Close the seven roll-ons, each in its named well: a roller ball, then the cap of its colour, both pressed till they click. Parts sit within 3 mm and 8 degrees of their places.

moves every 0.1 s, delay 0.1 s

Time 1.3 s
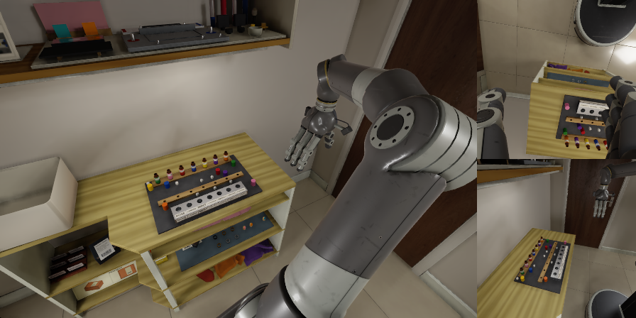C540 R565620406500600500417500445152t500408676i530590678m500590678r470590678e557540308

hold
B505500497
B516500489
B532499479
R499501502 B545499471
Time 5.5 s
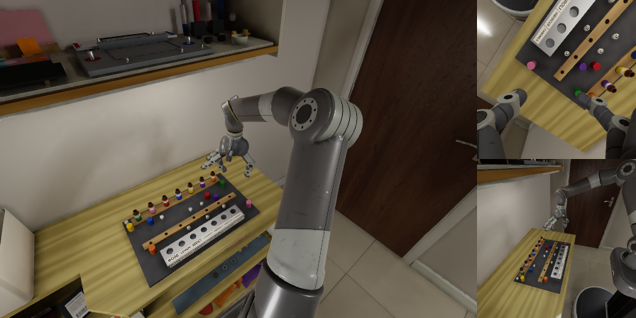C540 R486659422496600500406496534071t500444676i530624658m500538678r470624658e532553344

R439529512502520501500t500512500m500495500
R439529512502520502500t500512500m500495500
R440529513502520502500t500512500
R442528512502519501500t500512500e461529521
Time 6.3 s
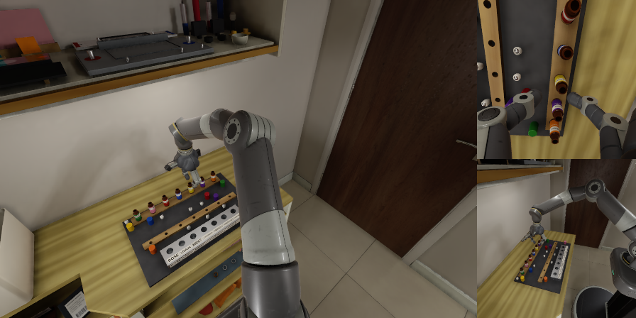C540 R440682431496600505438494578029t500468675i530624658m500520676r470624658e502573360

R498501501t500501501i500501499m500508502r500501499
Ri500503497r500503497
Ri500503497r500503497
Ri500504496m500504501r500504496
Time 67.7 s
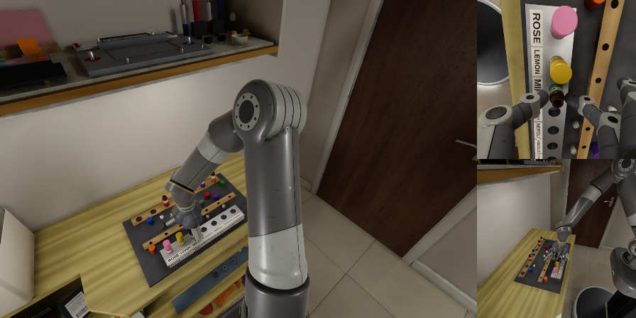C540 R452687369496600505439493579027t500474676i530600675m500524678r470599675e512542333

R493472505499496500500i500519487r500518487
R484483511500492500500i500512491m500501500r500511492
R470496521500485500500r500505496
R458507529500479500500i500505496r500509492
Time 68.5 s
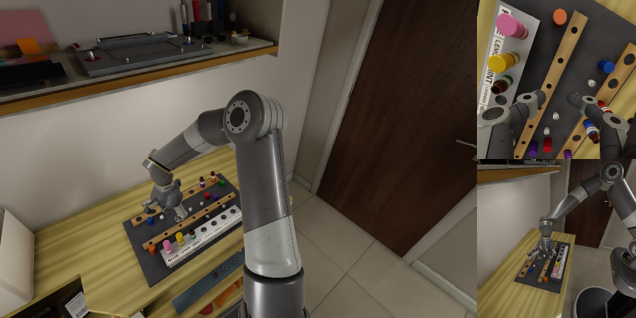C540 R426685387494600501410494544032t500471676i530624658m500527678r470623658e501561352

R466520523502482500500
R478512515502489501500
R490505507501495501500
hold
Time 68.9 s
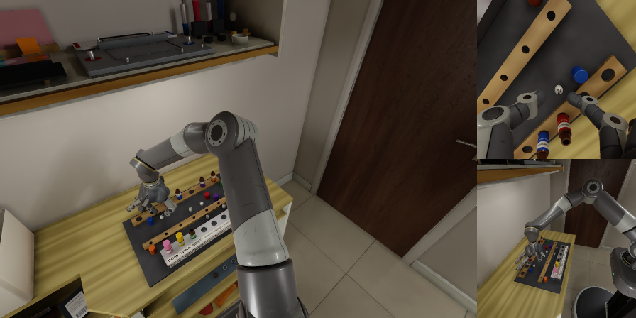C540 R413692396494600501403494522032t500471676i530624657m500527678r470624657e493573359

hold
hold
hold
hold
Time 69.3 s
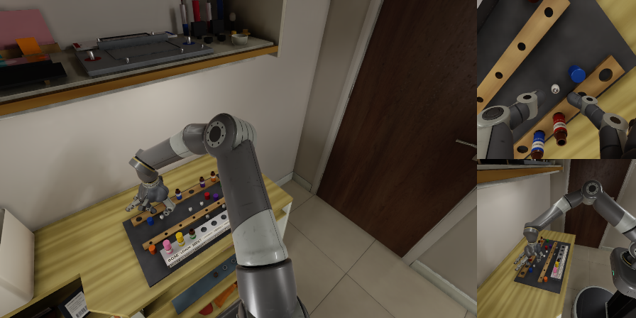C540 R413692396494600501403494521032t500471676i530624657m500527678r470624657e493572358

R500505500t500501500m500498500
R500510500t500504499i500498502m500494498r500497502
R499513500t500501500i500501500m500499500r500500501
R500513500t500504499i500498502m500494499r500498502
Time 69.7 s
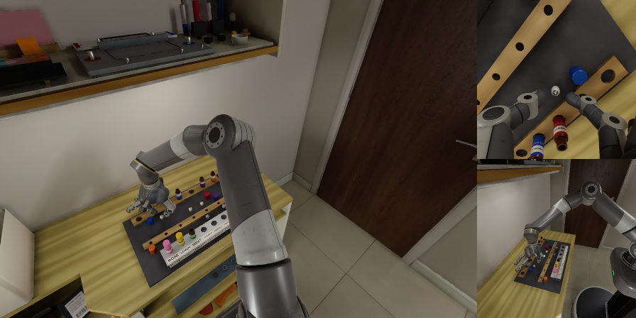C540 R413696396494600501403494522027t500473675i530624658m500523677r470623658e492574359

R500511500t500502500i500501499m500500501r500502499
R500507500t500502500i500500499m500497500r500500501
R500503500t500500501i500502498m500501501r500501499
Ri500504496
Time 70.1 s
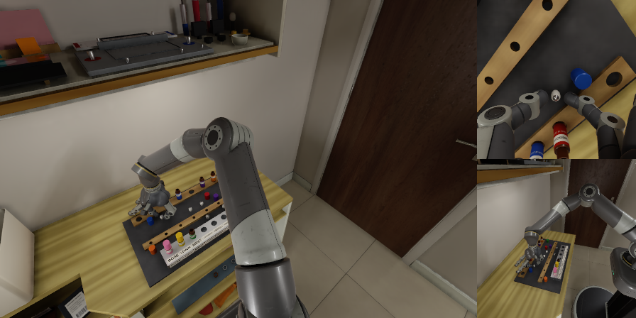C540 R413700396494600501403494522024t500475675i530621660m500522678r470623658e492576360

Ri500505496
R500500500m500501500
Rt500504500i500502498m500496500
Rt500505500m500495500
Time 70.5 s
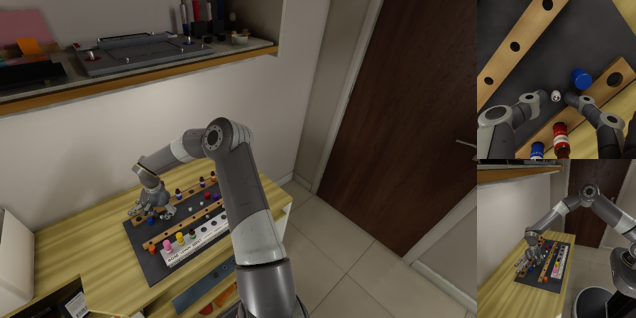C540 R413700396494600501403494522024t500475676i530625657m500522678r470624657e492576360

Rt500506500m500495500
Rt500505500m500495500
Rt500505500m500495500
Rt500505500m500495500
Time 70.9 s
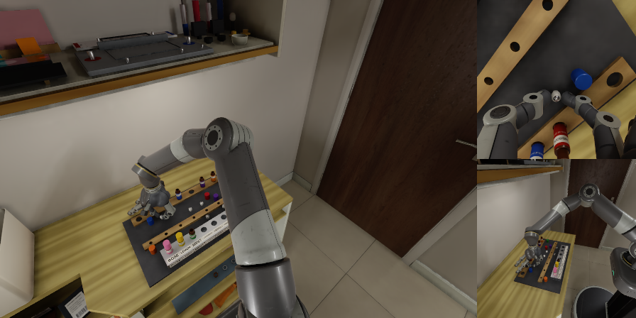C540 R413700396494600501403494522013t500481676i530624657m500517678r470624657e492576360

Rt500503499i500499501m500496498r500499501
Rt500505497i500494505m500492496r500493506
R500499500t500505497i500493506m500491496
R500494500t500507497i500492506m500490496r500492506
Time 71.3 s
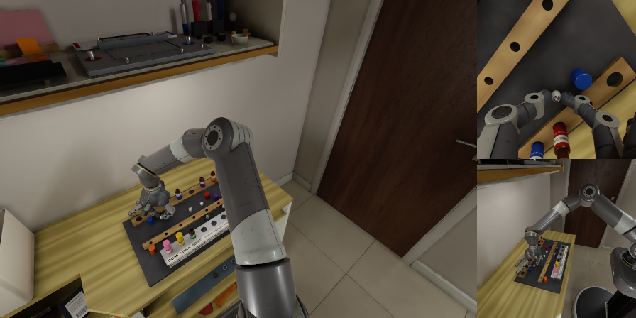C540 R413699396494600501403494522011t500482676i530620661m500516678r470619661e492576360

R501486499i500492506r500492506
R507473495500504500500t500506498i500492506r500492506
R516463489500508500500i500492505r500492505e519470485
R531459480500515500500i500492505r500492505e529459477
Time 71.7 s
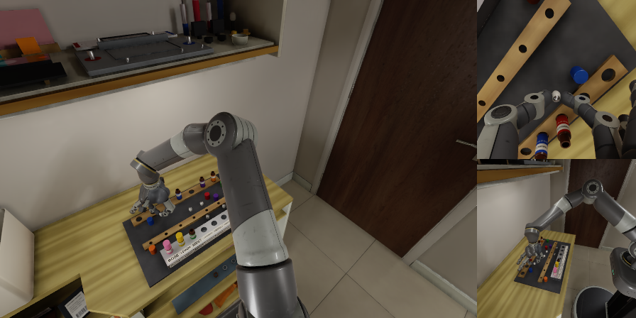C540 R416689393494600502404494527010t500482676i530610668m500515678r470610668e496567356

R543461473500521500500i500492505r500492505e533453468
R549471468499524500500i500492505r500492505
R550484466499526500500i500493504r500493504
R550496468499526499500
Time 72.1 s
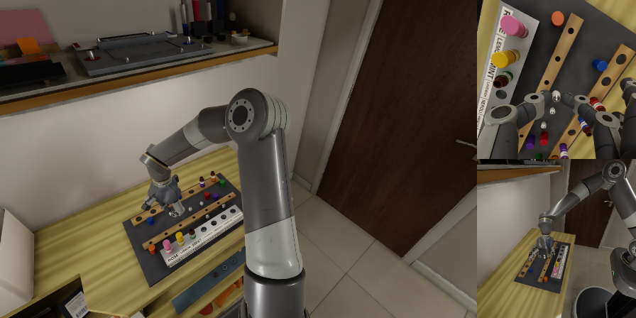C540 R436676380494600504419493559010t500482676i530601674m500515678r470600674e510547340

R546503470498524499500
R534506477498517500500
R522506486499511500500i500498501r500498501
R510504493e503498497
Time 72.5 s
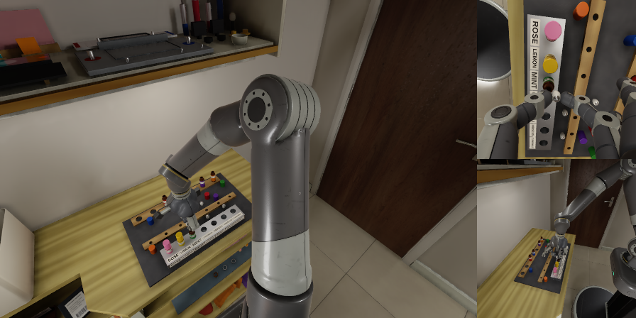C540 R451677370495600505439493579010t500482676i530598675m500515678r470598675e514539329

R503501498e502501502
Re500501503
hold
R500501500
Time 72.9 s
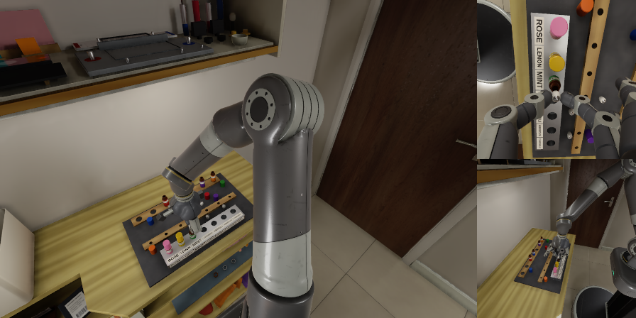C540 R452678370496600504439494579010t500482676i530597676m500515678r470597676e515539329

R500504499501500501500
R500507499503500502500
R499507499
R499506499
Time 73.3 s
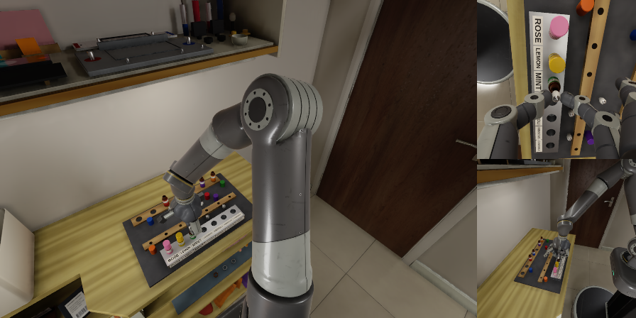C540 R452681369494600507439491579010t500482676i530597676m500515678r470597676e514539329

R500505500
R500504500
R500504500
R500504500
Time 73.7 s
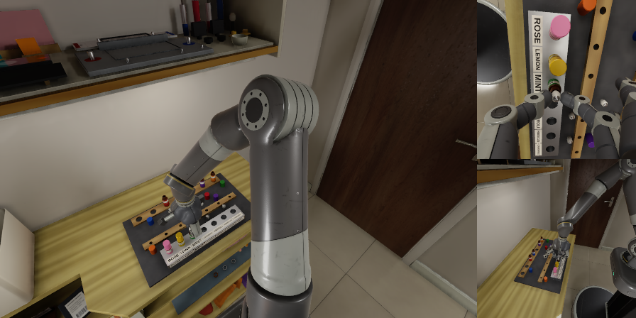C540 R452683369494600507439491579010t500482676i530597676m500515678r470597676e513540331

hold
hold
hold
R500501500t500503499m500495498
Rt500499500m500499500
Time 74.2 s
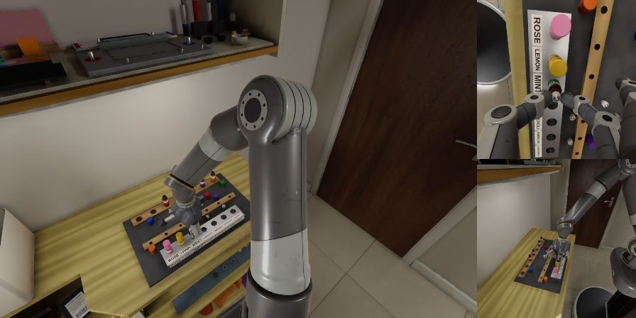C540 R452683369494600507439491579011t500482676i530597676m500516678r470597676e513541331

R500500500t500498500m500501500
R500498500t500497500m500503500
R500495501499500499500t500497500m500504500
R500492501498500498500t500495500i500508496m500506500r500508496
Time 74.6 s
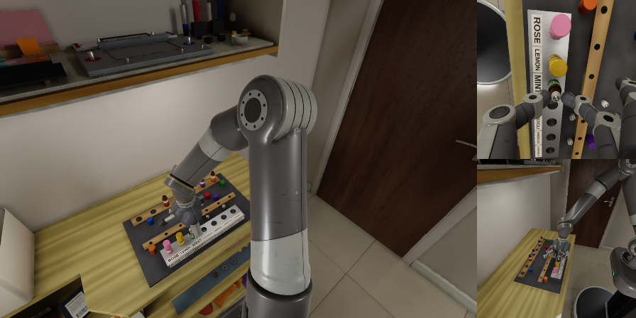C540 R452682369495600506439492579017t500479676i530597676m500518678r470597676e513540331

R499490502495500496500i500516491r500516491
R497489504493500494500i500520487r500520487
R492492510492500494500i500515489r500515489
R488497514491500494500t500499500i500509492r500509492
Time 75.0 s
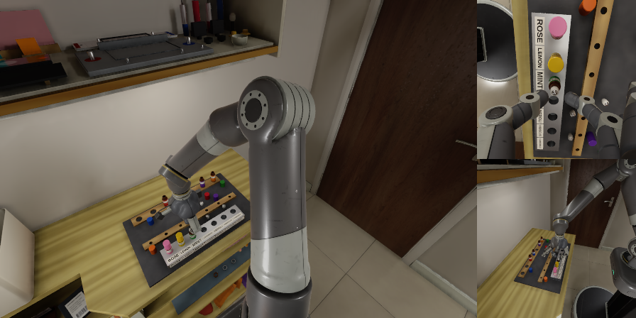C540 R451678372502600497439503579025t500475676i530615665m500523678r470615665e512543335

R490501513492500494500i500509492r500509492
R494504509495500495500i500509492r500508493
R497506504i500507494
R499509500i500503497r500506494e499508507
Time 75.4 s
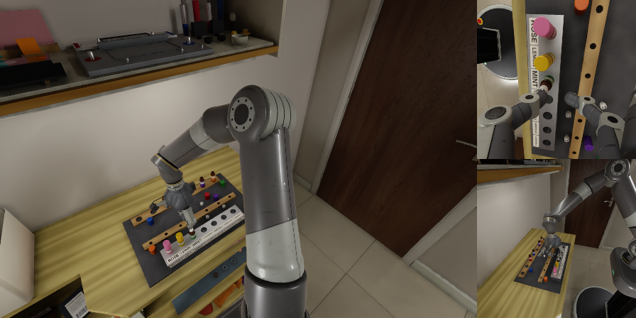C540 R448680375508599489440514578026t500474676i530621661m500523678r470619662e508550342

R500511500500500500500i500505496r500503497
R500514500r500503497
R500517500r500503497
R500518500r500503497
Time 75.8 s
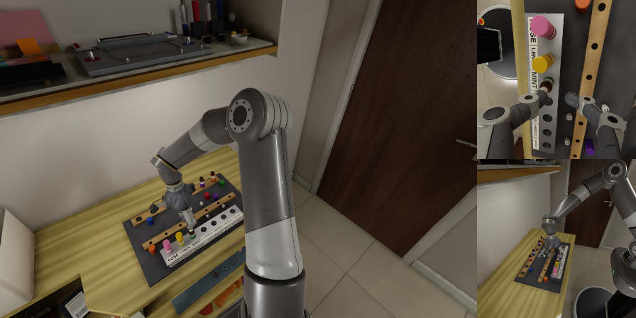C540 R447681376509599487440516578026t500474674i530623659m500523678r470618663e507552345

Rt500500502r500503497
R500517501
Rt500500503r500505496
Rr500506495
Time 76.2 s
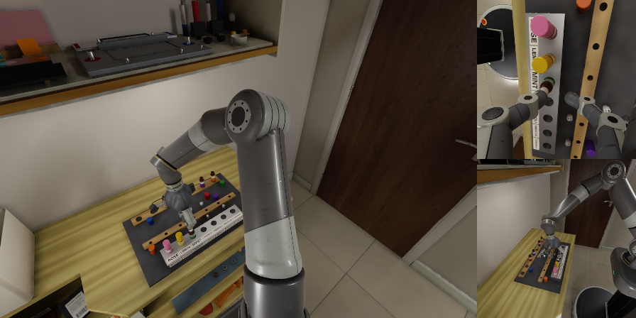C540 R447681376510599486440517578026t500474674i530623658m500523678r470616664e506552346

R500516501t500495504m500505500r500506495
R500510500t500495504r500505496
R500503500t500495504r500505496
R501492500t500495503r500504496
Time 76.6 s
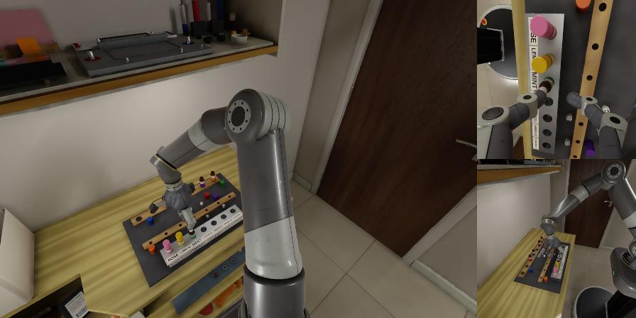C540 R447681375510599487440517578033t500471676i530623658m500527678r470622659e507552344

R502481501
R504481507503502502500t500499500r500503497
R508489517502504502500t500501499r500503497
R514497533502506502500t500502498
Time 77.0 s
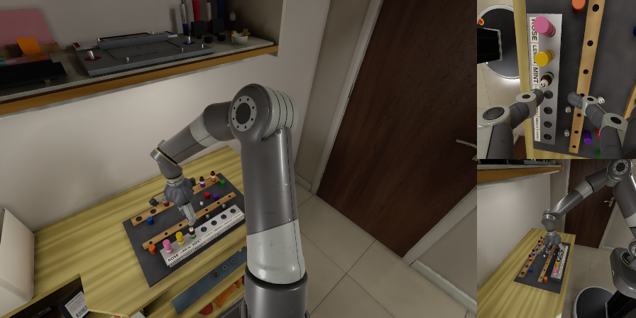C540 R449674379507599489442513580036t500468678i530623658m500528678r470621660e510548341

R520500546503508502500e513509511
R524501553504509502500r500503497e515512514
R524503555505509503500
R524507556505509503500r500503497
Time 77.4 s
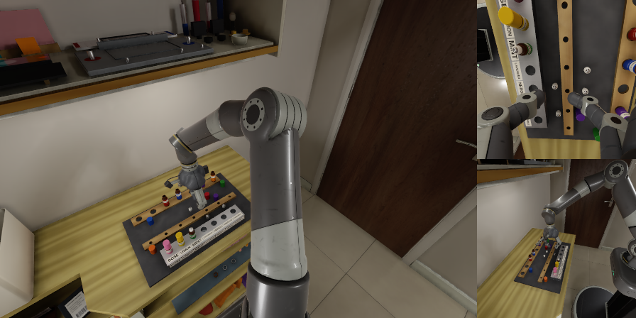C540 R459675401503600494452507588035t500470676i530623658m500528678r470619662e516553346

R524511556505510502500r500503497
R524515556505510502500r500503497
R524517556506509502500r500507494e508526521
R524518555506509501500e507528521
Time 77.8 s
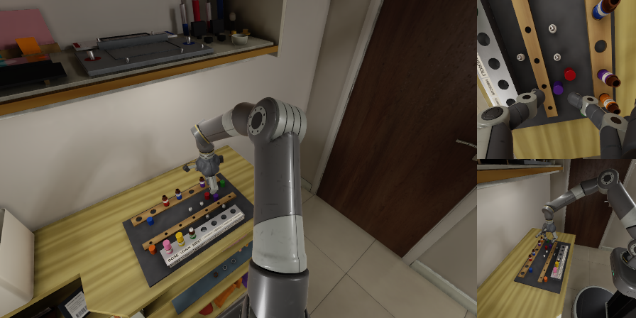C540 R470681426499600500466500594035t500470676i530623658m500528678r470618663e519563355

R522518551505509501500r500507493
R516518540504507501500r500503497
R511516527504504501500r500502498
R504511513503502500500r500502498
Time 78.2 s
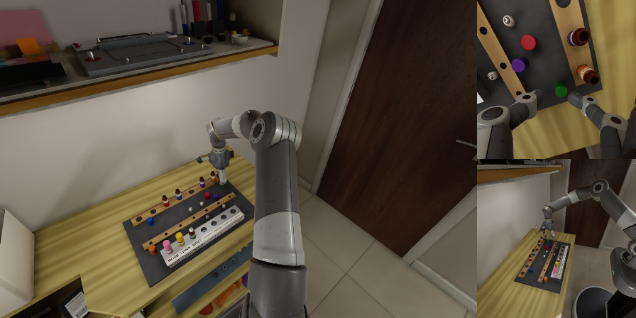C540 R478689443498600505476495597035t500470676i530623658m500528678r470622659e520575362

R500507504r500504496
hold
R500501500
hold
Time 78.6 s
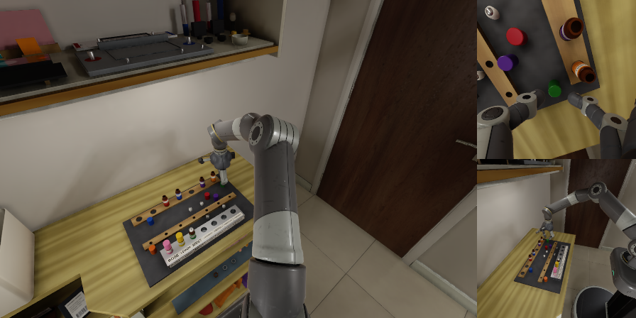C540 R478690445499600506477494597035t500470676i530623658m500528678r470622660e519576363

hold
R499505499
R500511499
R500515500
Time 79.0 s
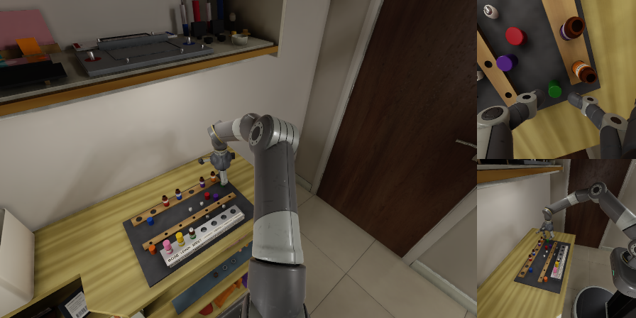C540 R478693444499600506477493597035t500470676i530623658m500528678r470622660e519577363

R500515500
R500512500
R500508500
hold
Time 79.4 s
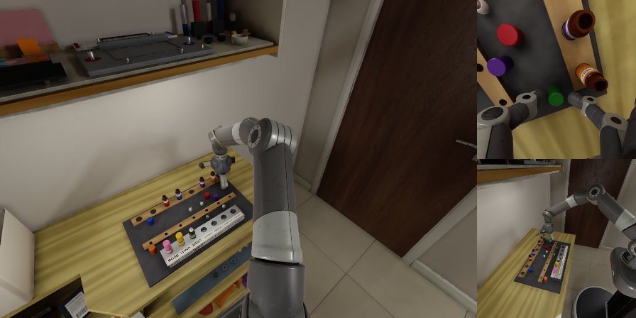C540 R478698445499600506476493597035t500470676i530623658m500528678r470622660e519580364

R500501500
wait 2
Rt500505500m500495500r500503497
hold
Rt500505500m500495500
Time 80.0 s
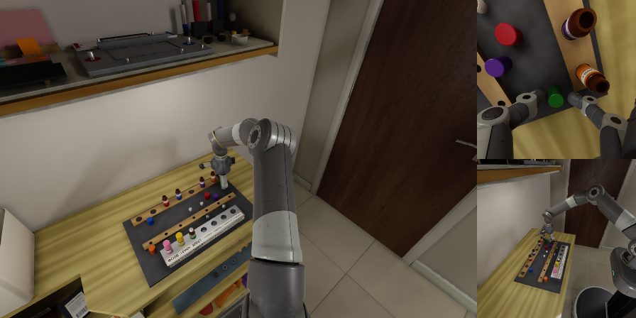C540 R478698445499600506476493597031t500472676i530623658m500526678r470621660e519580365

Rt500505500m500495500
Rt500505500m500495500
Rt500505500m500495500
Rt500502499i500501499m500497499
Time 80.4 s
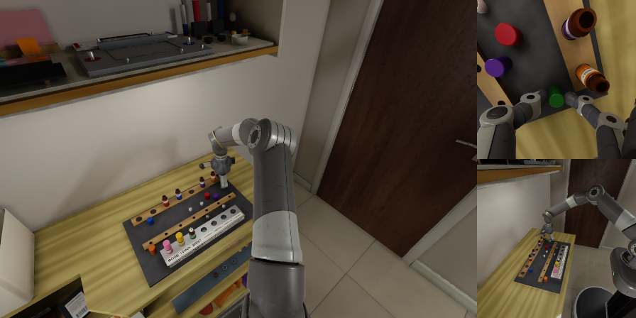C540 R478698445499600507476493597021t500477676i530623658m500521679r470621660e519580365

Rt500505498i500499500m500492497r500502498
Rt500508497i500495504m500486495r500498502
Rt500509496i500493506m500485494r500494505
R500496500t500510496i500494505m500485494r500492506
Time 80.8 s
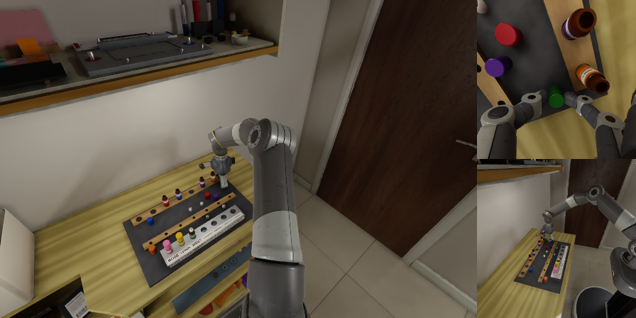C540 R478698445499600507476493597019t500478676i530617664m500519678r470619662e519580365

R500490500i500495504r500492506
R500480499t500510497i500495503r500494504
R500468499i500496503r500495504
R499459496500499500500r500495503e505479488
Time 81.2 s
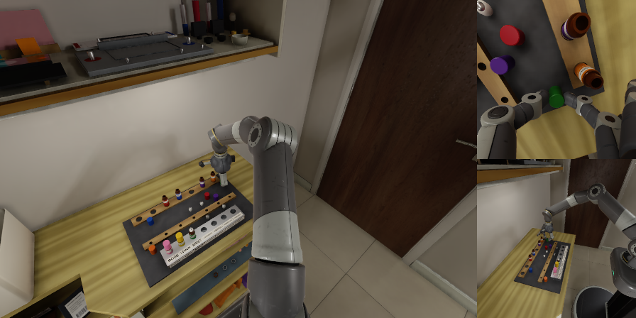C540 R478692444499600507477493597018t500478676i530608670m500519678r470610669e519575362

R496456488500498500500
R492461474500496500500i500501499r500497502
R485469459499494500500r500496502
R482480448499492500500
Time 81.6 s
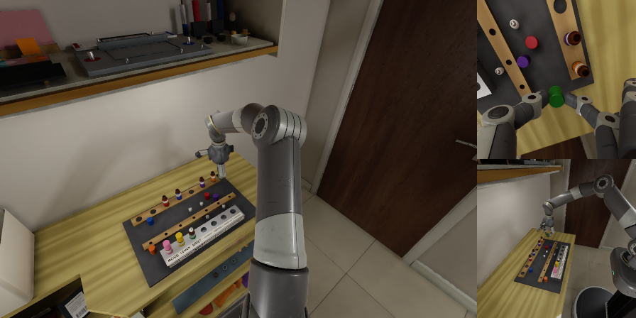C540 R475674436498600507472492596018t500478676i530606671m500519678r470606672e521561352

R480491443499491500500
R481498442499491500500r500497501e501475475
R480500442499491500500r500496502e500479476
R480501442499491500500e497480476
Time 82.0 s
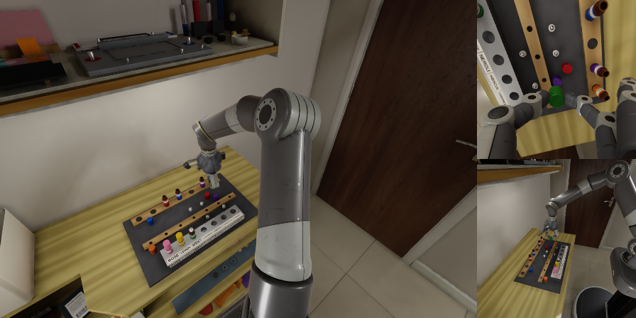C540 R466670412497600507460492591018t500478676i530603673m500519678r470600674e521548340

R480500442499491500500r500496502e495481476
R480500442499490500500e494482477
R481500442499491500500
R482502448499492500500
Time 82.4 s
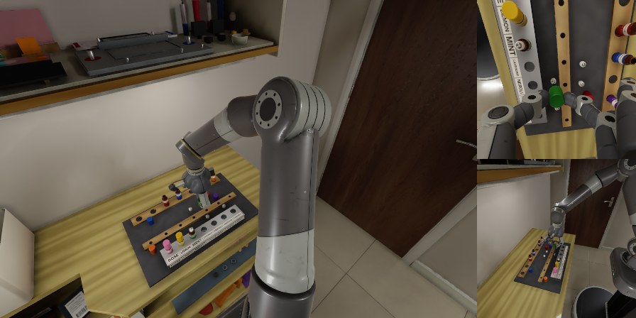C540 R458671386497600507447493584018t500478676i530603673m500519678r470597676e518539329

R485504457499493500500
R490506472499495500500
R496506486
R499504496
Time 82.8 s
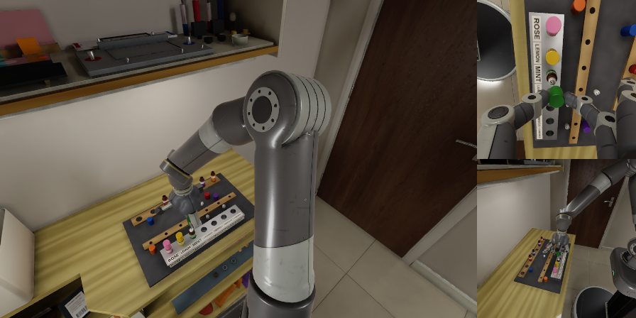C540 R452672370496600506439493579018t500478676i530603673m500519678r470596676e515537325

hold
hold
hold
R500505500
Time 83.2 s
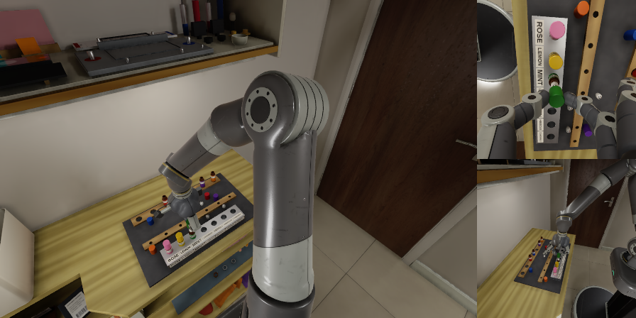C540 R452673369496600506440493579018t500478676i530603673m500519678r470596676e515537325

R500510499
R500513499
R499514500
R500512500
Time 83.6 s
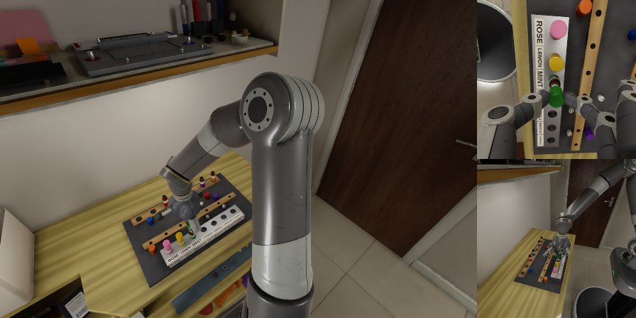C540 R452678369496600505440493579018t500478676i530603673m500519678r470596676e513539328

R500510500
R500508500
R500506500
R500504500
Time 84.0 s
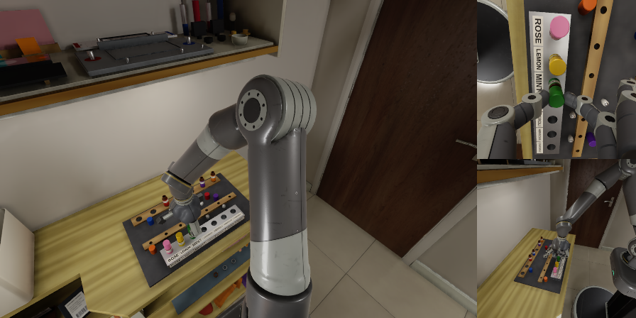C540 R452682369496600505440493579018t500478676i530603673m500519678r470596676e512541331

hold
hold
hold
Rt500505499i500503498m500492498
Rt500499500i500501500m500499500
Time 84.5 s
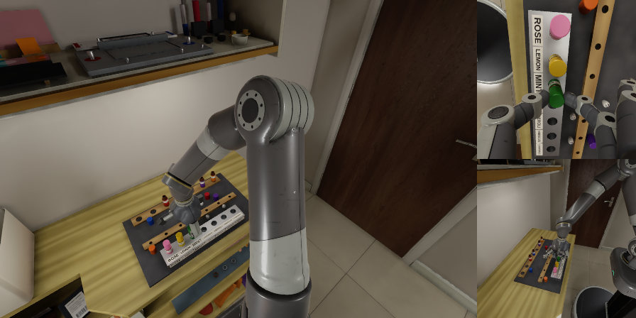C540 R452683369496600506440493579018t500478676i530603674m500519678r470596676e512541331

Rt500499500m500501500
R500499500t500497500m500503500
R500495500499500499500t500497499i500500501m500504499
R500491501498500498500t500494500i500506496m500506500r500508496
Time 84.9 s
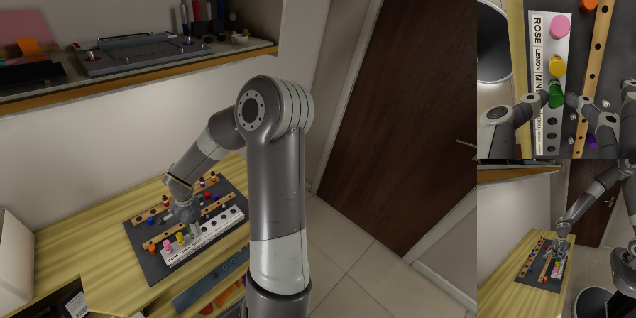C540 R452682369497600505440494579024t500475676i530604673m500522678r470596676e512540331

R498488503496500497500t500495500i500510493m500505500r500517490e504503505
R496488505493500495500i500514491r500520487
R491492512492500494500i500519486r500516489
R487497517492500495500i500512490r500512491
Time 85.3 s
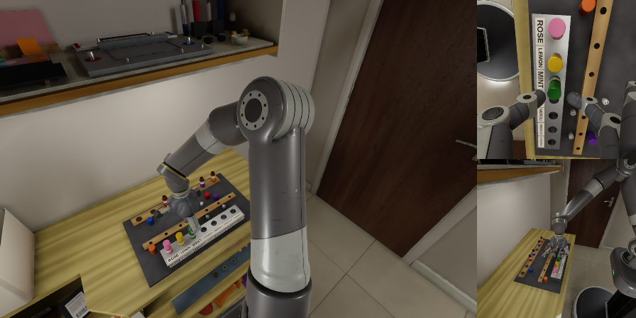C540 R450677372503600496440505580034t500470676i530615665m500527678r470616664e512544335

R488501515494500496500i500508493r500508494
R493504510496500496500i500505496r500505496
R497506504498500498500
R499508501r500501499
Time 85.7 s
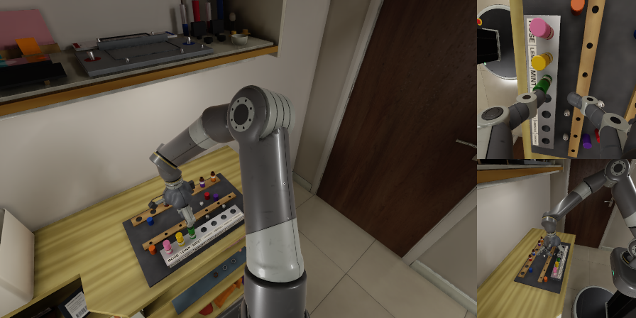C540 R447679376508599489440514579034t500470676i530624657m500527678r470624657e508550343

R500510500500500500500
R500514500
R500517500
R501518500r500502498
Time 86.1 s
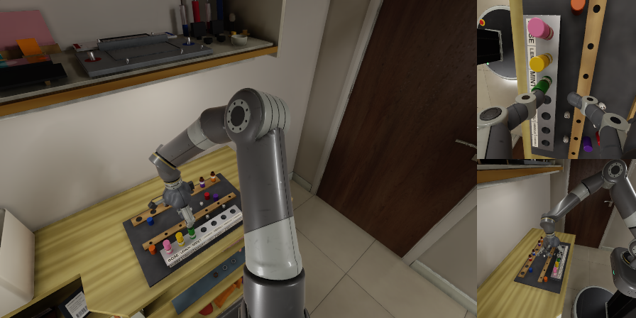C540 R446680377510599487440516579035t500469675i530625657m500527678r470623659e506552345

hold
Rt500501502
Rr500503497
R501517500t500501503
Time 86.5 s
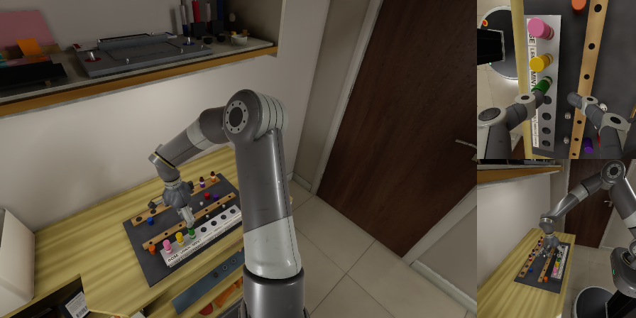C540 R446680377511598486441518578035t500469674i530625657m500527678r470623659e505552346

R501516500t500502503
R501510500t500502503
R501503500
R501493500t500502502
R501484501
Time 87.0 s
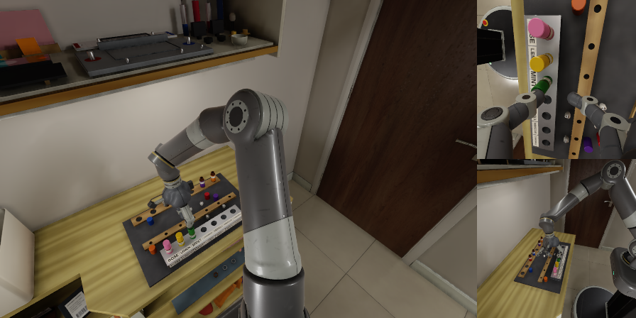C540 R447678376510599487440517579034t500470677i530625657m500527678r470623659e507550343

R502484509503500502500t500501500e509493493
R502492519503500502500t500499499
R503499536503500503500
R504500549503500503500t500499499
